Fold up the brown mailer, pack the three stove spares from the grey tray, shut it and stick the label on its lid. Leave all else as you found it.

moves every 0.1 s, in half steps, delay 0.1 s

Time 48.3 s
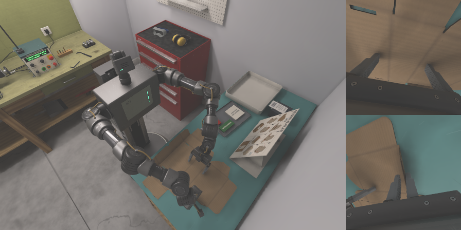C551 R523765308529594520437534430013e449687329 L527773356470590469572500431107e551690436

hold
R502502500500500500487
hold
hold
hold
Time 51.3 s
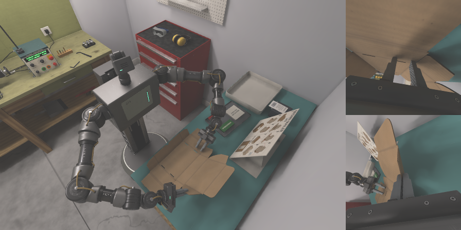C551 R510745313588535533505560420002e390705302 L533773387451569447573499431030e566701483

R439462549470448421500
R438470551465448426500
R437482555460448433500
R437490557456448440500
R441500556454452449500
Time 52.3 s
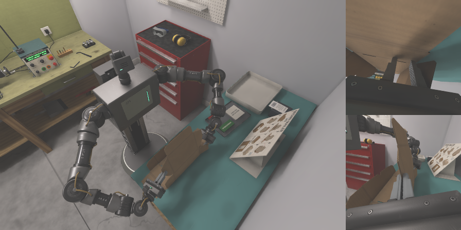C551 R480739338550502587580460455002e382708302 L533773387451570447573499431030e566701482

R475536526477482489500
R485534516
R503520497506502509500 L502522498504498499500
R523500476523514519500 L499522496504496499515
R544486457535522529500 L501520494
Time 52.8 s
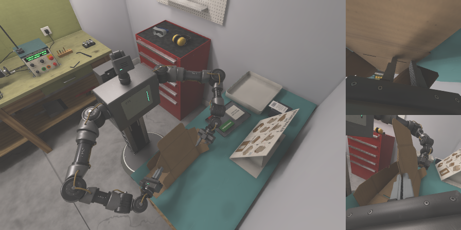C551 R476741342545505589580454462002e382705301 L533773387451569447573499432030e566701483

R558482446540528534500 L508520492504498499530
R561486443539532538500 L514518489
R560492448537532539500 L517516486503498497533
R547498461527524531500 L517514484
R530502479515514519500 L521512483501500496522
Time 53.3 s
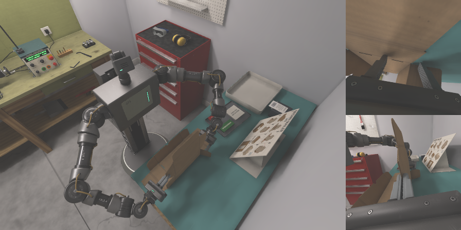C551 R488737330564492577576492436002e381716303 L535773385451570447574501433077e566701481

R515502493 L519510483501504496500
R508504498501502504500 L516508482501506496510
L512508481499512496500
L506508482499520496500
L502508481499524496500
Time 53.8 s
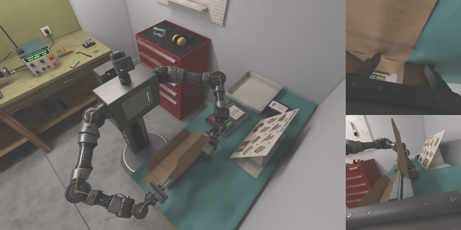C551 R490737328568492573574500432002e381718304 L538773381448570451569501428102e566700476

R502502502 L496508484499524496503
L497508486497518497500
hold
hold
hold
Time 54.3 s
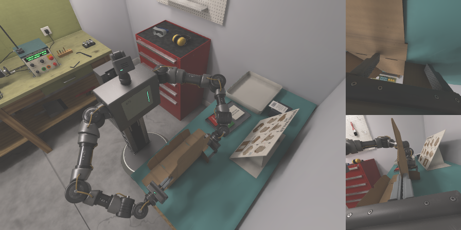C551 R490737328567492573574500432002e381718304 L537773379441570460558501418106e564698467

L512496516
L517486537
L505478560
L480474574500500498505e511478577
Re505488497 L452468578502500498500e510474580
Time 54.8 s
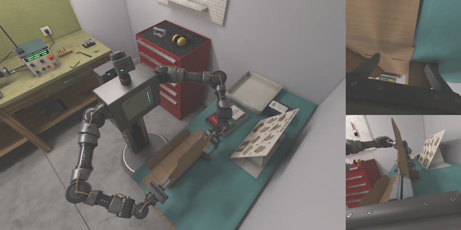C551 R490737328567492574574500433002e381718304 L538770387443571459558500419105e566696474

L436458570507498496500e505470569
L433442550516496490500e499452533
L439430530527492482500e493428489
L438426508532490476500e489412451
L431432493534490476500
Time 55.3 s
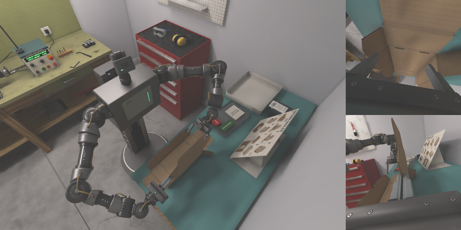C551 R490737329567492574574500432002e381717303 L522755400453582467563505423110e566682483

L422456481534490476500
L415480470532490476500
L416516464524492480500
L424548462515494486500
L448580469e472538410
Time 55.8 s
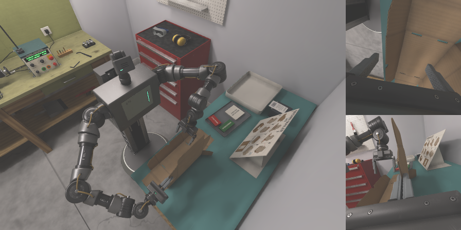C551 R490737328567492573574500432002e382717303 L505752394470594483570510429110e559670460

L472598476e484560438
L494586483500500500500
L506562488
L506538492
R500502502498498500518 L505528497498498500493
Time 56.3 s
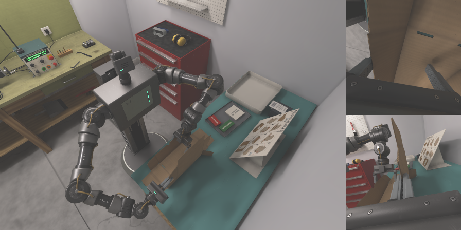C551 R490737328567493573574500432002e381716303 L500770389471595486570511430110e555681445

L505524497
R497502495 L509518494500500498485
R476506468 L512518491
R455510438501500504500 L511518493502500502488
R458516434505502523500 L512516491
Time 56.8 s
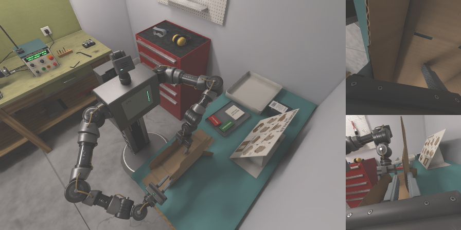C551 R486738323567494574574500433020e379716303 L502773387472595483571508430080e555684445

R476518450512504546480 L509516494
R496520466516506560500
R505524468516508564500
R508530472516510562500
R508532474516514562500
